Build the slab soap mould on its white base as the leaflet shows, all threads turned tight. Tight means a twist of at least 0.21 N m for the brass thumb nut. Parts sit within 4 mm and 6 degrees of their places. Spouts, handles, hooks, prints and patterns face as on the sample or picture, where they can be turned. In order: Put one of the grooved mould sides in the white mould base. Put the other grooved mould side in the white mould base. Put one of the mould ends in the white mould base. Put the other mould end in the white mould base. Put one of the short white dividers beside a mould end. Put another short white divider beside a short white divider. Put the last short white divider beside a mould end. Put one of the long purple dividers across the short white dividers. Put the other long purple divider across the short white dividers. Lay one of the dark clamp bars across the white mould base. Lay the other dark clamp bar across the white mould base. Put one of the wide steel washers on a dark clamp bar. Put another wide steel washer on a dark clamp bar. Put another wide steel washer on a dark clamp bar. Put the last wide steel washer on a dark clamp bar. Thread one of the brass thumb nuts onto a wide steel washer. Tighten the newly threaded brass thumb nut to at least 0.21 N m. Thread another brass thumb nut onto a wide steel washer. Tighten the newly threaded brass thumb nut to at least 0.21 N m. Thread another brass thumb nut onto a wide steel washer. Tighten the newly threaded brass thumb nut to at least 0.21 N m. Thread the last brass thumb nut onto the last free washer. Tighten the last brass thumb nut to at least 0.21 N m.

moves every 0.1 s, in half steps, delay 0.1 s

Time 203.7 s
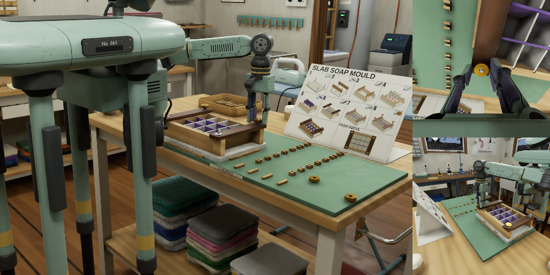C518 R544598613500600500414500552037e456551628

R500500500500380500500e500498500
R500500500500384500500e501504503
R500500500500384500500e499494497
R500500500500384500500e497502501
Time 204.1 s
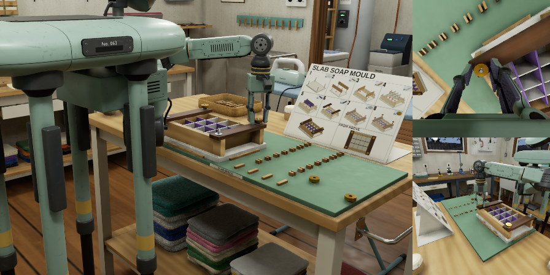C518 R544598613500600500404500471037e456551628

R499500502500382500500e498492496
R500500500500380500500e499502502
R499500502500380500500e497500501
R500500500500380500500e501508503
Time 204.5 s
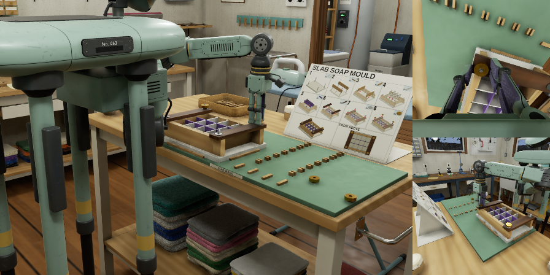C518 R544598613500600500456500410037e456551628

R500500500500384500500e498498499
R500500500500384500500e500500500
R498498499500380500500e499504502
R498500499500382500500e499504502
